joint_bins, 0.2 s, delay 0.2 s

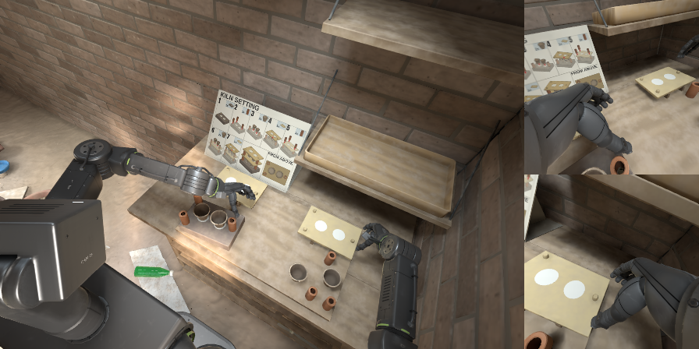R joints 67 63 -66 71 92 -51 13, 618 -404 117, 0 35 -94, 100 -7 -2, 72, tips 13 -3 104, 18 82 106, 3 81 105, -10 82 102, -23 82 89. L joints 85 37 -92 115 50 -51 97, 508 -20 154, -6 -54 -84, -100 9 2, 72, tips 12 3 104, 18 -81 105, 3 -82 105, -11 -82 102, -23 -79 90. Torso joints 660. Base. Camera 98 -270 897, 58 28 -77, 49 -87 5

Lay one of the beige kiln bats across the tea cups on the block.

127 127 129 125 129 128 125 228 128 128 128 128 128 128 128 128 128 128 128 128 128 128 128 120 101 130 93 122 132 131 228 128 128 128 128 128 128 128 128 128 128 128 128 128 128 128 128 128 128 128
